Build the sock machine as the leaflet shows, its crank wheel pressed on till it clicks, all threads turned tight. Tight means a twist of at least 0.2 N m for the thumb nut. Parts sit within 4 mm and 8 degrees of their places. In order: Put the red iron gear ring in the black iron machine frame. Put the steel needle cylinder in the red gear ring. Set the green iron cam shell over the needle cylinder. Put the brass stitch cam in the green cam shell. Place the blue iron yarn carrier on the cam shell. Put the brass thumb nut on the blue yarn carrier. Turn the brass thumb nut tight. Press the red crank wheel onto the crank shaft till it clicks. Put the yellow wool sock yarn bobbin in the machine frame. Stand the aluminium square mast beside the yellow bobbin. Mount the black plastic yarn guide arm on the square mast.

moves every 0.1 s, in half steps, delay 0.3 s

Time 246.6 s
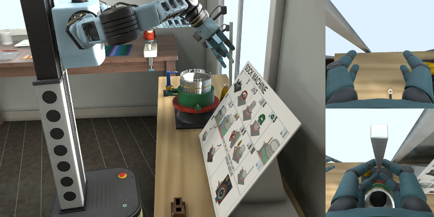C525 R555574529567575500500499400004t519489630i519509630m481504631r481493631e471537469 L567602599555583498498499400100t519558631i519442631m481442631r481558631e479565650

hold
hold
hold
hold
hold
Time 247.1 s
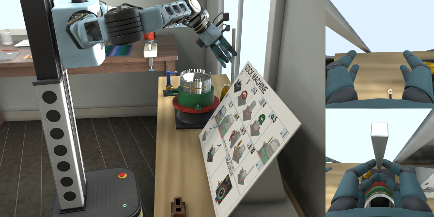C525 R557579530567574500500500400004t519489630i519509630m481504631r481493631e472538470 L567602599555583498498499400100t519558631i519442631m481442631r481558631e479565650

hold
Rt500510496i500483491
hold
hold
hold
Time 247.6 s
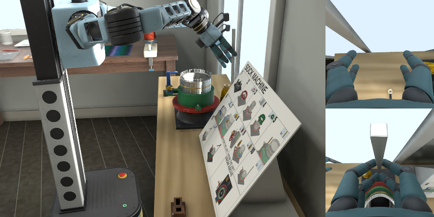C525 R557579530567574500501500400004t519489630i519509630m481504631r481493631e472538470 L567602599555583498498499400100t519558631i519442631m481442631r481558631e479565650

hold
hold
hold
hold
R498500501
hold
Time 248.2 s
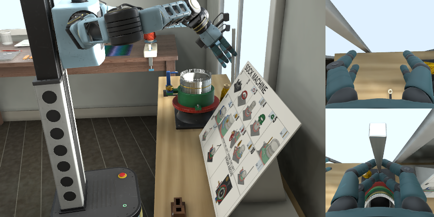C525 R557579530567574500501500400004t519488630i519509630m481504631r481493631e472538470 L567602599555583498498499400100t519558631i519442631m481442631r481558631e479565650

R498502501
R498502501500498500500
R497504499
hold
R496502499
R496502501
R496504501
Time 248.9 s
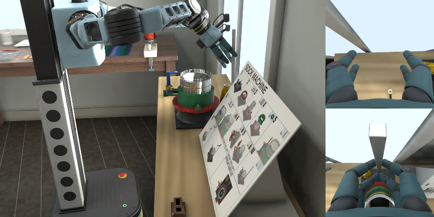C525 R557580529567574501501500400004t519488630i519509630m481504631r481493631e472539469 L567602599555583498498499400100t519558631i519442631m481442631r481558631e479565650

R498506501
R498506501
R498506501
R497506503
R497508503
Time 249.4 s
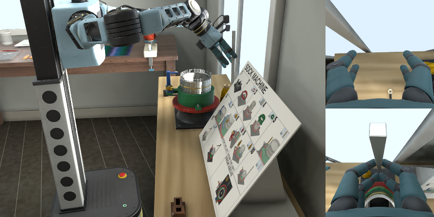C525 R557581529567574501501500400004t519488630i519509630m481504631r481493631e472539469 L567602599555583498498499400100t519558631i519442631m481442631r481558631e479565650

R499510503
R499512503
R501512502
R499512503
R499512503
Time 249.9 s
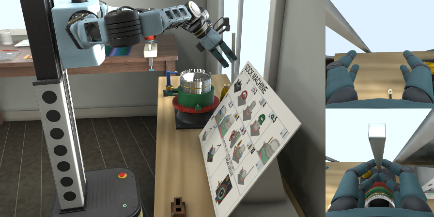C525 R557583529567574501501500400004t519488630i519509630m481504631r481493631e472540469 L567602599555583498498499400100t519558631i519442631m481442631r481558631e479565650

R499512503
R499512503
R499512503
R497512503
R497512503
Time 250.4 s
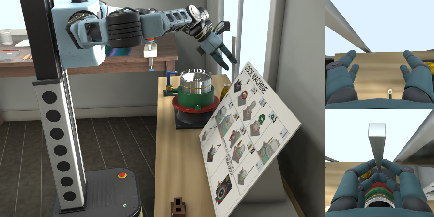C525 R557586529567574501501500400004t519488630i519509630m481504631r481493631e473541469 L567602599555583498498499400100t519558631i519442631m481442631r481558631e479565650

R497512503
R499512503
R498508501
R498504501
hold
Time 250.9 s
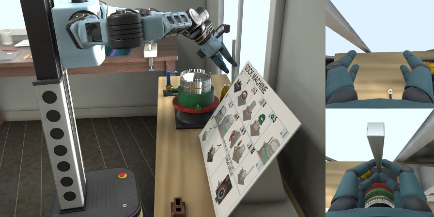C525 R557589530567574501501500400004t519488630i519509630m481504631r481493631e473541470 L567602599555583498498499400100t519558631i519442631m481442631r481558631e479565650

hold
hold
Rt500506498i500489495m500489495r500510495
Rt500501499i500498499m500498499r500502499
Rt500498500i500502500m500502500r500498500
Rt500496500i500504500m500504500r500496500
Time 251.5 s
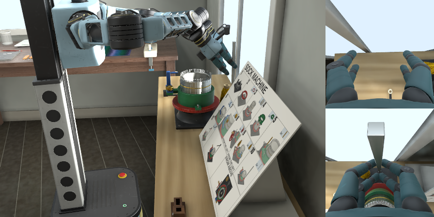C525 R557590530567574501501500400005t519488630i519509630m481504631r481493631e473542470 L567602599555583498498499400100t519558631i519442631m481442631r481558631e479565650

Rt500492500i500508500m500511500r500490500
Rt500491500i500509500m500513500r500489500
Rt500497500m500511500
Rt500500501
hold
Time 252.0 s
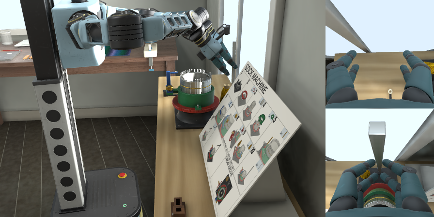C525 R557590530567574501501500400020t519480630i519516630m481513631r481485631e473542470 L567602599555583498498499400100t519558631i519442631m481442631r481558631e479565650

Ri500500501
hold
hold
R480480502
R463462502
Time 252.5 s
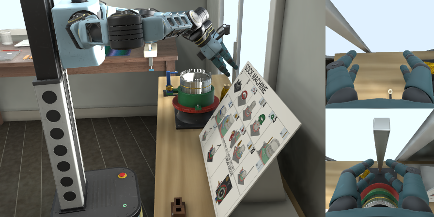C525 R557590530567574501501500400024t519480631i519520631m481520631r481480631e473542470 L567602599555583498498499400100t519558631i519442631m481442631r481558631e479565650

R452448501500498500500
R452448501e477486487
R466464500
hold
R492494502
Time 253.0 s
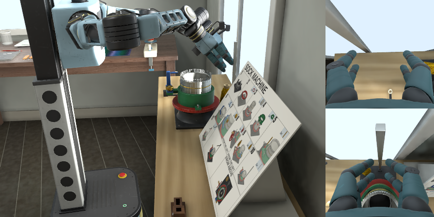C525 R551584530567574502502500400023t519480631i519520631m481520631r481480631e469541467 L567602599555583498498499400100t519558631i519442631m481442631r481558631e479565650

hold
hold
hold
hold
hold
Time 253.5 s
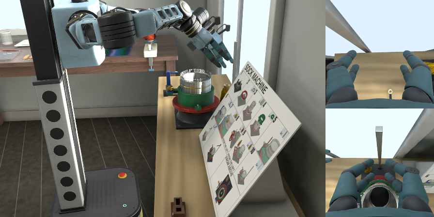C525 R549582530567575501502500400023t519480631i519520631m481520631r481480631e468540466 L567602599555583498498499400100t519558631i519442631m481442631r481558631e479564650

hold
R498492501e503494501 L496492501e501494496
R498476501e503480501 L496478501e501480496
R498458501e503460501 L496458501e501460496
R497440503e503444501 L497442503e501444496
R497430503e503438503 L497430503e503436495
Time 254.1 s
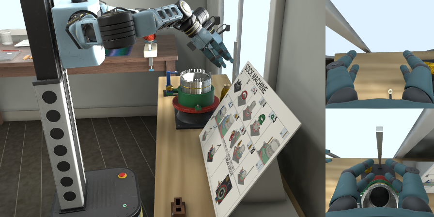C525 R549581530567575501502500400023t519480631i519520631m481520631r481480631e468539466 L567602599555583498498499400100t519558631i519442631m481442631r481558631e479564650

R497426503e503436503 L499426503e503434495
R498434501e503440501 L498434501e503438495
R498438501e503442501 L498438501e503440495
R498448501e503444501 L496448501e501444496
R496460501e503450501 L497460503e499454498
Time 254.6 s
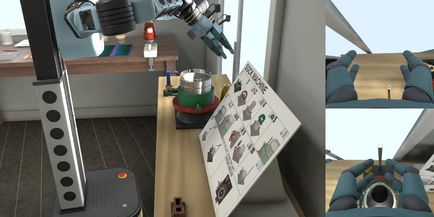C525 R549568530567574501502500400023t519480631i519520631m481520631r481480631e468527466 L567589599555583498498499400100t519558631i519442631m481442631r481558631e479551650

L497478503
R496490501
hold
hold
R499496503
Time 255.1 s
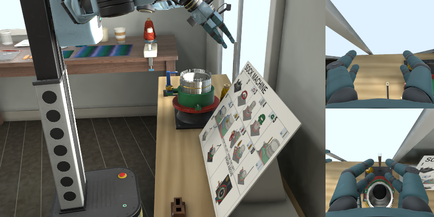C525 R549560530567575501502500400023t519480631i519520631m481520631r481480631e468518466 L567581599555583498498499400100t519558631i519442631m481442631r481558631e479543650

hold
R497498503t500498500i500502500m500502500r500498500
R480508515493488504500t500497500i500503500m500503500r500497500
R456520531485472511500m500503500
R430534550477454520500
R416542564473444526500
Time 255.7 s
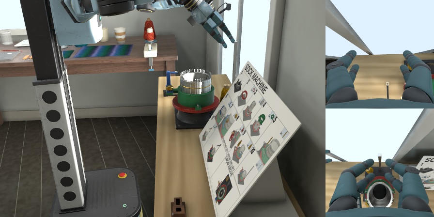C525 R549560530567575501502500400025t519479631i519521631m481520631r481479631e468518466 L567581599555583498498499400100t519558631i519442631m481442631r481558631e479543650

R409550570471438526500
R409558574473436528500
R411572575475434527500e537494528
R416586576479432526500e544498538
R422598578484434522500e547500539
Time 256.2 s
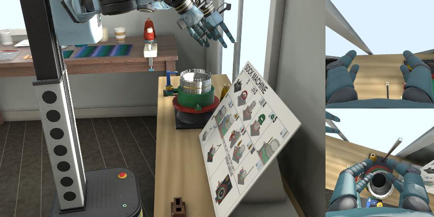C525 R534568541554584508537486408029t519477631i519523631m481523631r481477631e471518468 L567581599555583498498499400100t519558631i519442631m481442631r481558631e479543650

R428608576488436521500
R434614574491438518500
R438616575493438517500
R438616575495440516500
R438616575495440518500
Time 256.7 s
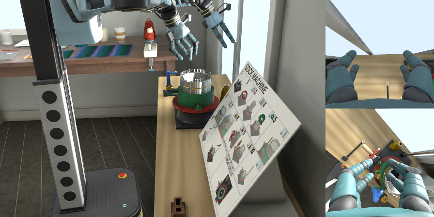C525 R518587556533593516576484437029t519477631i519523631m481523631r481477631e481518477 L567581599555583498498499400100t519558631i519442631m481442631r481558631e479543650

R438616575495440518500
R440614574493442517500e552548594 Le501500496
R448602566494448515500e542546589
R457582554496458512500
R469554535498472507500
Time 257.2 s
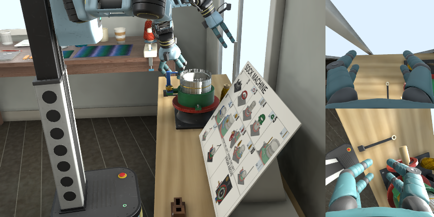C525 R505612572512597521597493476029t519477631i519523631m481523631r481477631e493527493 L567581599555583498498499400100t519558631i519442631m481442631r481558631e479543650

R483528520501484504500
hold
R496502501
hold
hold
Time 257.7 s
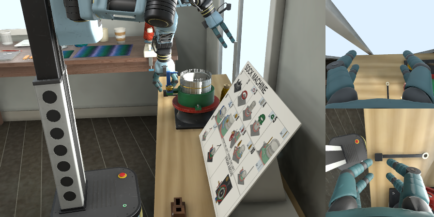C525 R498626581500598520600500501029t519477631i519523631m481523631r481477631e497533503 L567581599555583498498499400100t519558631i519442631m481442631r481558631e479543650

hold
hold
hold
R500500500
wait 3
R496520501500502500500
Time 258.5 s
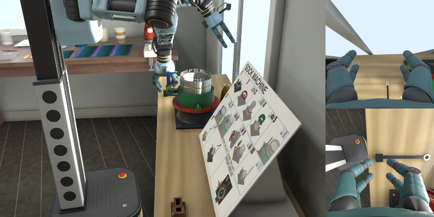C525 R498626581500598521600500501029t519477631i519523631m481523631r481477631e497533503 L567581599555583498498499400100t519558631i519442631m481442631r481558631e479543650

R495540504
R496548506
R496540506
R497524505
hold
hold
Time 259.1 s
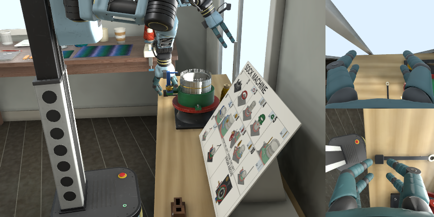C525 R498632581500598521600500500029t519477631i519523631m481523631r481477631e497537506 L567581599555583498498499400100t519558631i519442631m481442631r481558631e479543650

Rt500506500i500494500m500495500r500505500
hold
Rt500506500i500494500m500495500r500505500
Rt500506500i500494500m500495500r500505500
Rt500506500i500494500m500495500r500505500
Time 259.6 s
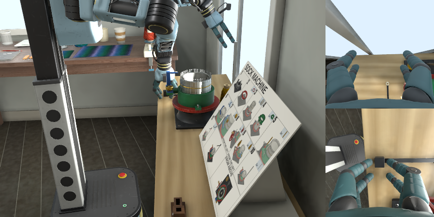C525 R498634582500598521600500500024t519480631i519520632m481521631r481479631e497538506 L567581599555583498498499400100t519558631i519442631m481442631r481558631e479543650

Rt500500499i500499499m500495500r500505500
Rm500495500r500505500
Rm500495500r500505500
Rm500495500r500505500
Rm500495500r500505500
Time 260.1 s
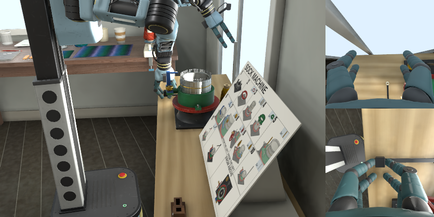C525 R498634582500598521600500500017t519484632i519518632m481514631r481486631e497538506 L567581599555583498498499400100t519558631i519442631m481442631r481558631e479543650

Rm500495500r500505500
Rt500499500m500495500r500505500
Rt500506498i500490497m500492496r500508496
Rt500518492i500473487m500476485r500524485
Rt500527486i500461475m500464471r500535471
